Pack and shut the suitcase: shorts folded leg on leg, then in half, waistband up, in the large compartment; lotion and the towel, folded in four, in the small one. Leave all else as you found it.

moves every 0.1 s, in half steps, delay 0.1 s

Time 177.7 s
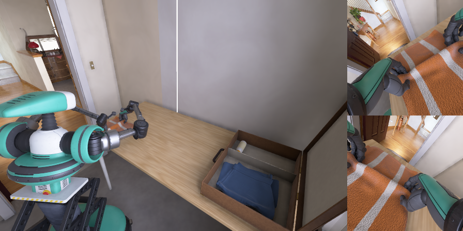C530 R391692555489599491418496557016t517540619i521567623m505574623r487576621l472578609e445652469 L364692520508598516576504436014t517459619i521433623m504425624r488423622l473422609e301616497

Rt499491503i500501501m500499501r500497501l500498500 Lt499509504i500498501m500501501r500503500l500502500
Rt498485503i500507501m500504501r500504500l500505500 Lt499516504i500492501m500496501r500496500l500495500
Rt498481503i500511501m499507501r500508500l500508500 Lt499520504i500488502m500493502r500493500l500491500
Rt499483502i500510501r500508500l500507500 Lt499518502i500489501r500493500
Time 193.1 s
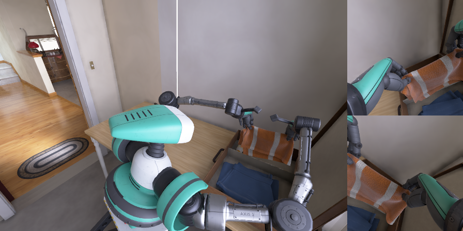C530 R635626406512598517555479581000t514546621i524558625m504561625r487555621l473556609e579627316 L599626434536593497441520422000t520457623i521442627m504449623r488451622l473450609e492599455

hold
hold
hold
hold
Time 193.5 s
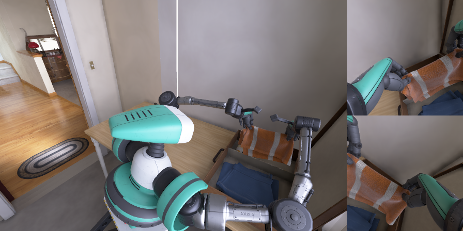C530 R635626406512598517555479581000t514546621i524558625m504561625r487555621l473556609e579627316 L599626434536593497441520422000t520457623i521442627m504449623r488451622l473450609e492599455

hold
hold
hold
hold
hold
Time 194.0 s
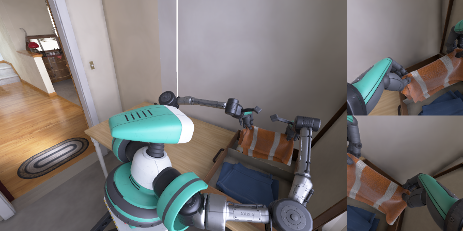C530 R635626406512598517555479581000t514546621i524558625m504561625r487555621l473556609e579627316 L599626434536593497441520422000t520457623i521442627m504449623r488451622l473450609e492599455

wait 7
R500506498 L500506498
R503516494 L505516497
R507526493 L507526493
R510532492 L510532492
R512536490 L510536490
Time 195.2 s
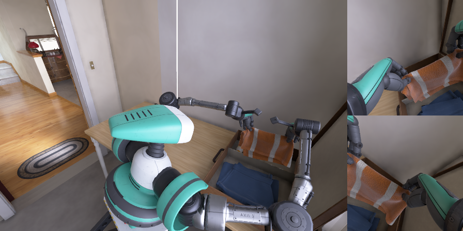C530 R636629406512598517555479581000t514546621i524558625m504561625r487555621l473556609e579628314 L600629433536593498441520422000t520457623i521442627m504449623r488451622l473450609e493600455

R510534490 L510536492500502500500
R508534491 L510536492
R507536493 L507536493
R507538495500502500500 L505536495e509510497
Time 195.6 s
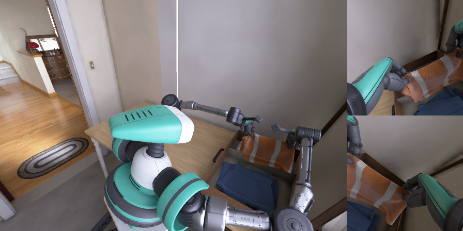C530 R638637404512598517555479581000t514546621i524558625m504561625r487555621l473556609e579632311 L603638431535593497441520422000t520457623i521442627m504449623r488451622l473450609e496603455

R505536495 L505538497e504506499
R504536499 L504538501
R504536503 L502536502
R505540507 L503538507
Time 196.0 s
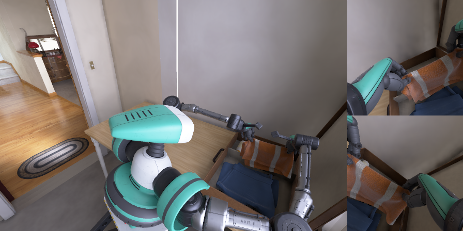C530 R639645403512598517556479580000t514546621i524558625m504561625r487555621l473556609e578634309 L604646431536593497441520422000t520457623i521442627m504449623r488451622l473450609e497605455

R508536512 L508534512
R510532514 L511532516
R511530516 L511532516
R515526521500500498500 L515528519
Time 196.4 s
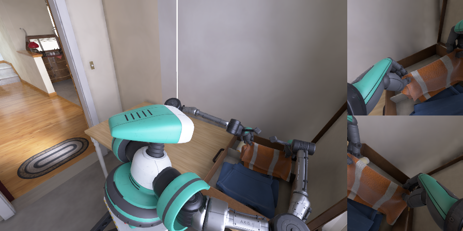C530 R641654405512598517556479580000t514546621i524558625m504561625r487555621l473556609e578637310 L606654433535593497441520422000t520457623i521442627m504449623r488451622l473450609e499610456

R518524524 L516522523
R520522526502500498500 L518518525502498498500
R520518526505500497500e506502521 L519518528505498497500e507510495
R520514526505500497500e504500521 L522518526e507510495
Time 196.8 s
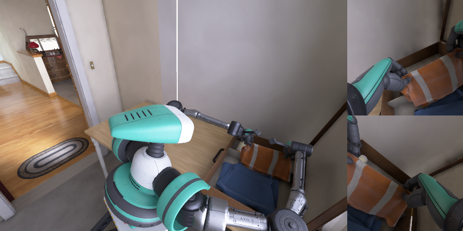C530 R645660410512598518556478580000t514546621i524558625m504561625r487555621l473556609e580639315 L610659438536593498441521422000t520457623i521442627m504449623r488451622l473450609e500614456

R520514526505500497500 L521514528503498496500
R519518528503500496500 L520516526503498496500e506524501
R520520526503502496500 L518520525503500496500e509536506
R520520524 L518520525503500496500e509538506
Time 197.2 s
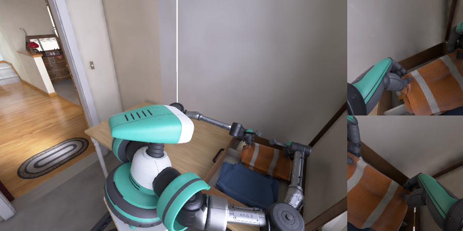C530 R650663416514597521555475580000t514546621i524558625m504561625r487555621l473556609e581640320 L614663444538593501442524422000t520457623i521442627m504449623r488451622l473450609e502617455

R518520524502500498500 L518520525e512540502
R516524523502500498500 L519524522502498498500e511544498
R518524524505500497500 L518522524503498496500e509540497
R518524524 L518522524e507538497
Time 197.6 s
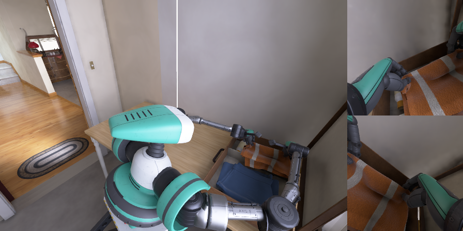C530 R654668422515596522555473579000t514546621i524558625m504561625r487555621l473556609e582642326 L618668449539592502443526422000t520457623i521442627m504449623r488451622l473450609e504626456

R517522521 L517524521e507536495
R511518516500500498500 L511520516500500498500e505528497
R506510509 L506510509502500498500e503518496
R502504502 L502502502
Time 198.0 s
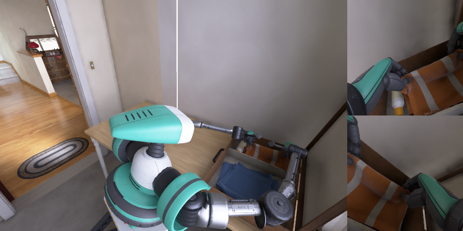C530 R657673426516596523554471579000t514546621i524558625m504561625r487555621l473556609e582644332 L622674454540592503444527422000t520457623i521442627m504449623r488451622l473450609e506633455

R500500500
L500500500
hold
hold
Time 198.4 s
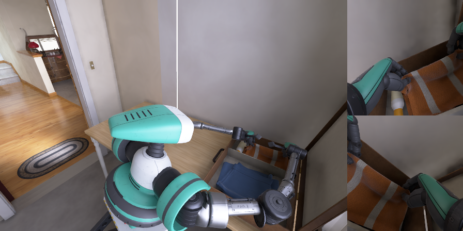C530 R658674427517596524554471579000t514546621i524558625m504561625r487555621l473556609e582644333 L622674454540592504444528422000t520457623i521442627m504449623r488451622l473450609e506635454

hold
hold
R500496498
hold
hold
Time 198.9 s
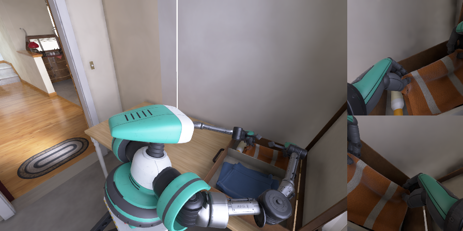C530 R658674427517596524554471579000t514546621i524558625m504561625r487555621l473556609e582644333 L622674454540592504444528422000t520457623i521442627m504449623r488451622l473450609e506635454

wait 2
R501504504 L503502505
R506510509502500498500 L506506509500500498500e503516496
R510516514 L510514514e505524493
R513520519502500498500 L513518519503498496500e506522489
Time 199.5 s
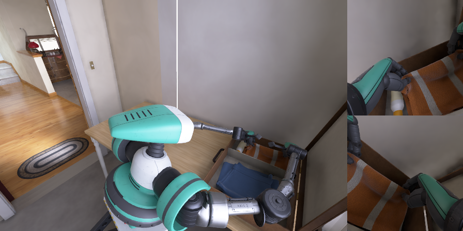C530 R659675427517596524554470579000t514546621i524558625m504561625r487555621l473556609e581644335 L623675455540591504444528422000t520457623i521442627m504449623r488451622l473450609e506636454

R515522521502500498500 L515518519
R515522521505500497500 L515518519502500498500
R515520519 L515518521502500498500
R515522519 L515518519503498496500
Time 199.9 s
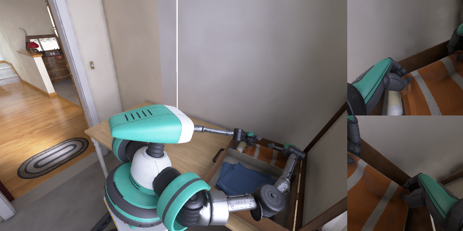C530 R662680432518595526554468578000t514546621i524559625m504561625r487555621l473556609e581646341 L626679459541591506445530422000t520457623i521441627m504449623r488451622l473450609e508640450

R515520521502502498500 L515516519
R515520519 L513516519502500498500
R512514514503500496500 L510512514502500498500
R506508509 L506508509
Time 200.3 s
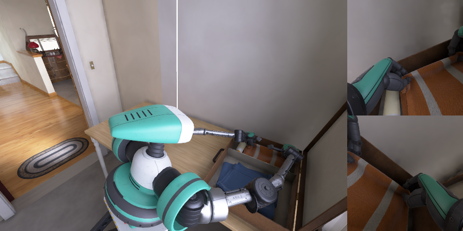C530 R665684436519594528554467577000t514546621i524559625m504561625r487555621l473556609e579647351 L630683464543590507446532422000t520456623i521441627m504449623r488451622l473450609e510642445

R502504502 Lt499473486i499523491m500505498
R500500500 Lt498481491i499518493m500502499
Lt497488495i501515495m500501500
Lt497487495r500501500
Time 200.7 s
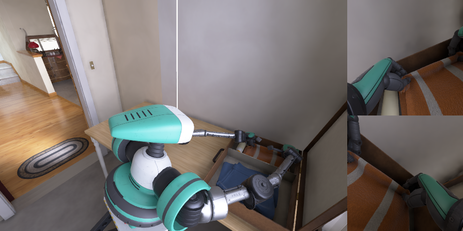C530 R666686437520594528554465577000t514546621i524559625m504561625r487555621l473556609e578647354 L631684465543590508446533423000t520457623i519441627m504449623r488451622l473450609e511643442

Lt496486494
Lt496485494i498516494
hold
Rt505521490i496485494 Lt495486495i499515495r500499500l500499500
Rt504518492i496486495m500492497 Lt495494497i500510496m500499500r500496500l500496500
Rt504516493i497487495 Lt494505500i500502498m500494501r500490500l499494500
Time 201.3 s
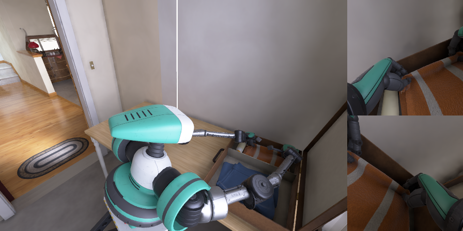C530 R666686437520594528553465577000t514546621i523559625m504561625r487555621l473556609e578647354 L631684465543590508446533423000t521457624i521441627m504448624r488452622l473449609e511643442

Rt503505498i499492497m501494498r500502500l500502500 L500498500t493508501i499500498m500493501r500490500l500492500
Rt503493502i500497499m501497499r500504500l500504500 Lt494507501m500494501
Rt502489503i500499500m501498500r500504500l500505500 Lt496505500l500495500
R500498500t502486503i500502500m500501500r500506500l500506500 L500498500t498505500i500497500m500497500r500496500l500494500
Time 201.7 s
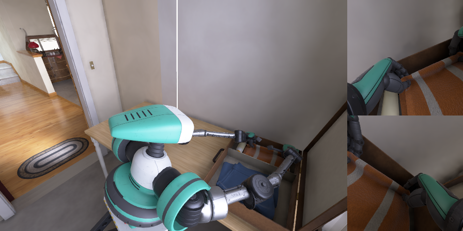C530 R666686437520594528553465577002t513544622i521560626m504561626r487557621l473558609e578647354 L631684465543590508446533422008t516465624i521441625m504441625r488441622l473441609e511643442

Rt502488502i500503500m500502500 Lt500503500r500497500
R500498502t501490501 Lt501501500
L500500500
Rt500492500i500503500m500503500r500503500l500503500 Lt501503500i500497500m500497500r500497500l500497500
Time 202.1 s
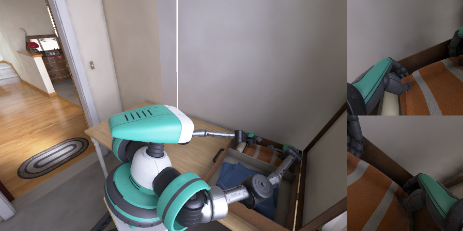C530 R666685437520594528553465577017t516530625i521562625m504562626r487562621l473564609e578647354 L631684465543590508446533423015t514468624i521439625m504438625r488438622l473436609e511643442

L500498500t500503500
hold
Rt500497500 Li500499500
R500500500t500495500i500503500m500503500r500503500l500504500 L500498502t500503500i500496500m500496500r500497500l500497500
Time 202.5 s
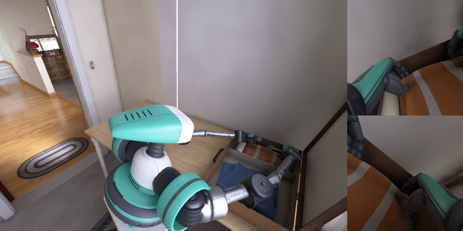C530 R666685438520594528553465577025t516525624i521565625m504565626r487565621l473567609e578647355 L631684465543590508446533423020t515471624i521436625m504436625r488435622l473433609e511643441

R502498500
Rt500496500 Lt500503500
Ri500501500 Lr500499500
R500488502t499496501i500503500m500505500r500503500l500502500 L502488502t500503500i500498500m500497500r500497500l500497500
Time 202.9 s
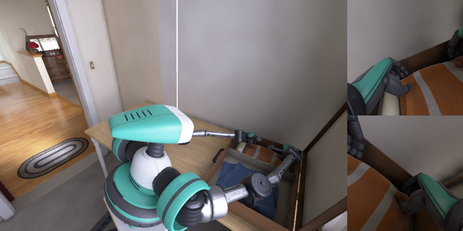C530 R666685438520594528554465577030t516522624i521567625m504566625r487568621l473571609e577647355 L631684465543590508446533423026t515474624i521432625m504432625r488432622l473430609e511643441

R501468504m500506500 L503470505m500498500
R503450505t499495500i500504500m500509500r500504500l500504500 L503454505t500504500i500496500m500495500r500496500l500496500
R499444504t500499500m500508500 L500448502m500495500
R496442501t500499500i500505500m500511500r500505500l500505500 L496448499t500505500i500496500m500493500r500496500l499496500
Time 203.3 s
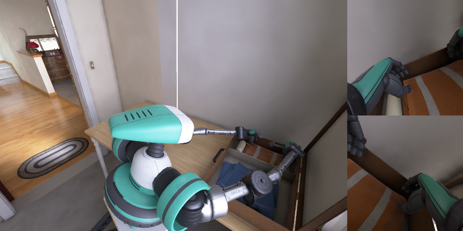C530 R667678438520594528554465577038t515518625i521571626m504569625r487572621l472574609e577644356 L631677466543590508446533422033t515477624i521429625m504429625r487428622l473426609e511641440

R491442496m500510500 L493448495i500496500m500494500r500496500l499496500
R485444491t500498500i500505500m500504500r500505500l500505500 L487446492t500505500i500496500r500495500l500496500
R482440487m500500501 L482442487t500504500i500496500m500498500r500496500l500496500
R476438484498500502500t500497500i500504500m500500501r500504500l500504500e512476457 L474442485t500505500i500496500m500497500r500496500l500496500e480466543
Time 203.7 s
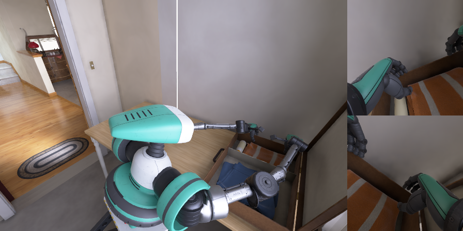C530 R665666437520594528553465577047t515517625i521577626m504580625r487577621l472579609e579640352 L630665465543590508446533422044t515482624i521424625m504423625r487423622l473421609e510636445

R471442483e510474455 L464446486500502502500m500498500
R467446482497500504500t500497500i500503500m500501500r500503500l500502500 L456454484499504506500t500503500i500497500m500498500r500497500l500497500
R463450479497502504500 L450456483499506508500
R463456479497502504500t500498500i500502500m500502500l500502500 L448462483499506508500t501502500i500498500m500498500r500498500l500498500
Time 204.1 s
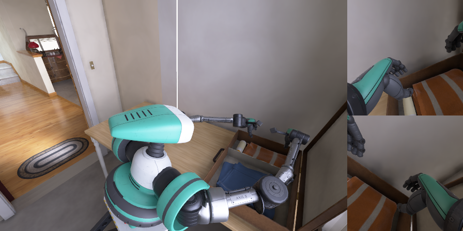C530 R658654433519595526554467577051t515514625i521580626m504580626r487581621l472582609e581635342 L622654461541591507444532423051t514486624i521420625m504420625r487419622l472417609e505629455

R463456479497500504500 L448462485499506508500
R461458479495500503500t500498500m500502500r501502500l500502500 L446464484499506508500t500502500i500498500m500498500r500498500l500499500
R461458479495502503500i500501500 L446464482499506508500i500499500r500499500
R461458479t500498500i500502500m500502500r500502500l500501500 L446464482499506508500t500502500i500498500m500498500r500499500l500499500
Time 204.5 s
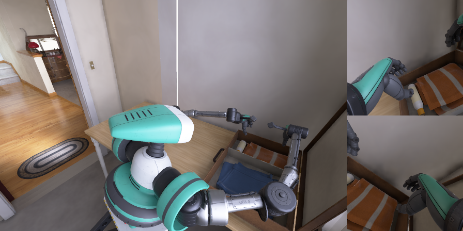C530 R650645428518596524556471578055t515512625i521582626m504582626r488582621l472585609e582632334 L610647458537593505440528425055t515488624i521418625m504418625r487417622l472415609e498625464

R461458479497502504500 L446466484499506508500t500501500i500499500m500499500r500499500e471476525
R461458479495502503500t500498500r500501500l500501500 L446466484499506508500t500501500i500499500m500499500r500498500l500499500e471476523
R459460481495500503500e496478479 L444466484499506508500t500501500i500499500l500499500e471480523
R461460479495500503500i500501500m500501500r500501500l500501500 L444468482499506508500t500502500m500498500l500499500e472482519
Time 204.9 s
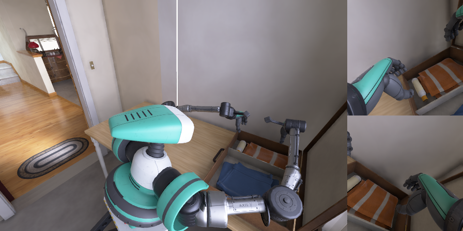C530 R642636424516596521558473577059t515510625i521583626m504583626r488584621l472586609e581629328 L598639454533595503435524428058t515490624i521417625m504417625r487416622l472414609e491620470

R461458479495502503500 L446466482497506508500i500499500l500499500
R459462479495502503500t500499500i500502500m500502500r500502500l501501500 L446466482498506510500i500498500r500499500l500499500
R459460479495502503500 L446466484499506508500
R467464482 L454472486499504506500i500499500
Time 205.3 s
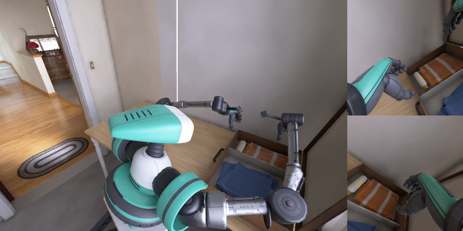C530 R633628419514597518559477577061t515509625i521585626m504585626r488585621l472587609e580625323 L586632450527596500431520430061t515491624i521415625m504415625r487415622l472412609e486616474

R476476488497500504500 L469478490499502506500
R487488494 L483488495499502504500
R496494497
hold
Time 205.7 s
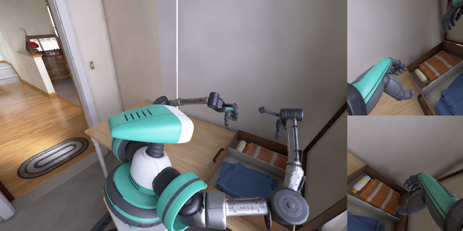C530 R629623417513598516560479577062t515509625i521585626m504585626r488586621l473588609e580623322 L580628448525597499429518432061t515491624i521415625m504415625r487415622l472412609e482615476

hold
hold
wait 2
R500502500
hold
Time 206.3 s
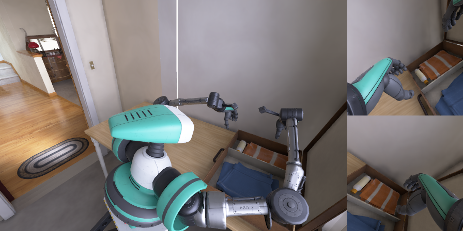C530 R629623417513598516560479577062t515509625i521585626m504585626r488586621l473588609e580623322 L580629448525597499429517432061t515491624i521415625m504415625r487415622l472412609e482615476

R500500500
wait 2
B496500500
B484500500
B468500500
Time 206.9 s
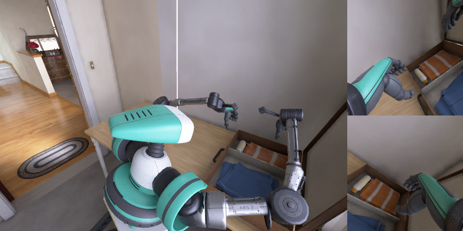C530 R628624417512598516560480577062t515509625i521585626m504585626r488586621l473588609e579623322 L580629448524597499429517432061t515491624i521415625m504415625r487415622l472412609e482615476

B455500500
B449500500
B451500500
B460500500
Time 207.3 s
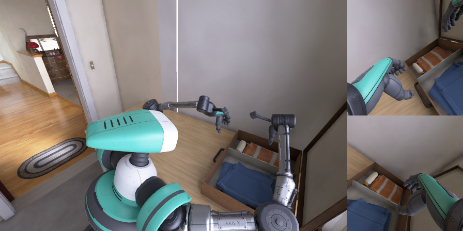C530 R612623404513598517560479577062t515509625i521585626m504586626r488586621l473588609e566623311 L563628435525597499429518432061t515491624i521415625m504415625r487415622l472412609e468614465

B474500500
hold
hold
hold
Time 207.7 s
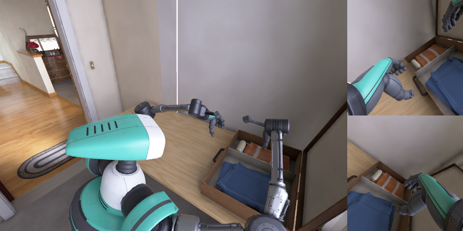C530 R604623398513598517560479577062t515509625i521585626m504586626r488586621l473588609e556623303 L556628430525597500429518432061t515491624i521415625m504415625r487415622l472412609e458615458

hold
hold
hold
hold
